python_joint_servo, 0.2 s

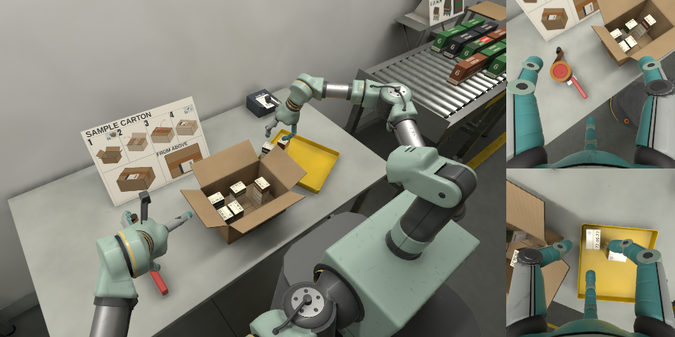R joints 101 38 -106 80 -105 77 -69, 641 -232 199, 27 15 -95, -2 -99 -16, 61, tips 0 -39 147, 34 19 147, -33 19 147. L joints 74 92 -46 127 -99 85 -81, 401 357 346, 52 -37 -77, -19 -93 32, 142, tips 0 82 147, 71 -41 147, -71 -41 147. Torso joints 358. Base. Camera -22 440 1015, 51 -44 -74, -60 -80 6
right.servo_j([1.771, 0.670, -1.850, 1.389, -1.829, 1.338, -1.203])
right.gripper.move(0.061)
right.move_thumb(0.000, -0.039, 0.147)
right.move_index(0.034, 0.019, 0.147)
right.move_middle(-0.033, 0.019, 0.147)
left.servo_j([1.289, 1.599, -0.806, 2.221, -1.736, 1.483, -1.411])
left.gripper.move(0.142)
left.move_thumb(0.000, 0.082, 0.147)
left.move_index(0.071, -0.041, 0.147)
left.move_middle(-0.071, -0.041, 0.147)
torso.move(0.358)
base.move(0.000, 0.000, 0.000)

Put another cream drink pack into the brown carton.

right.servo_j([1.721, 0.675, -1.852, 1.384, -1.854, 1.287, -1.161])
right.gripper.move(0.062)
right.move_middle(-0.034, 0.019, 0.147)
left.servo_j([1.289, 1.600, -0.806, 2.221, -1.735, 1.483, -1.411])
